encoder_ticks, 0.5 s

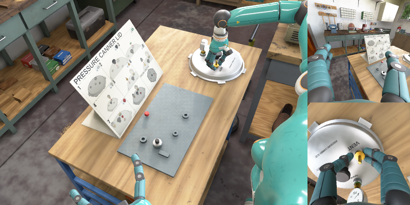R joints 68 101 -57 99 -80 79 139, 436 -488 907, -1 -1 -100, 53 85 -1, 24, tips 0 -21 145, 12 20 147, -12 21 147. L joints 25 55 41 142 73 -63 106, 451 288 1182, 88 -47 -7, -47 -88 2, 126, tips 0 75 145, 12 -74 147, -12 -74 147. Torso joints 433. Base. Camera 211 446 1709, 35 -56 -75, -88 -47 -7
2827,3198,1404,3171,1142,2952,3635,24,0,-21,145,12,20,147,-12,21,147,2334,2669,2511,3658,2882,1333,3251,126,0,75,145,12,-74,147,-12,-74,147,433,0,0,2048

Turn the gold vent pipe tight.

2861,3196,1368,3164,1147,2948,2864,30,0,-24,145,12,23,147,-12,23,147,2335,2670,2512,3659,2882,1332,3252,126,0,75,145,12,-74,147,-12,-74,147,433,0,0,2048
